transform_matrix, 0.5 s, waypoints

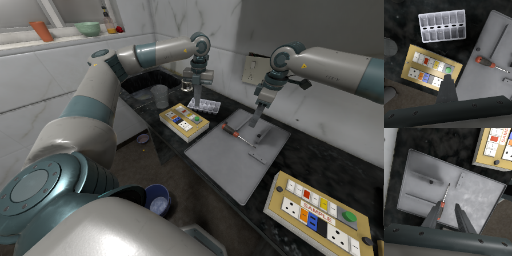R 626 48 1008, 1 3 -100, -100 2 -1, 44. L 602 328 1009, -1 0 -100, 30 -95 0, 0. Base. Camera 124 47 1387, 59 39 -71, 55 -84 0
right matrix: -0.024 -1.000 0.015 0.626 -0.999 0.024 0.034 0.048 -0.035 -0.014 -0.999 1.008; gripper: 0.044
left matrix: 0.953 0.302 -0.006 0.602 0.302 -0.953 0.001 0.328 -0.005 -0.003 -1.000 1.009; gripper: 0.000
base: 0.000 0.000 0.000

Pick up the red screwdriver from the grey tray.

right matrix: -0.216 -0.976 0.014 0.650 -0.975 0.217 0.056 0.102 -0.058 -0.001 -0.998 0.910
left matrix: 0.953 0.302 -0.008 0.602 0.302 -0.953 0.002 0.328 -0.007 -0.004 -1.000 1.009
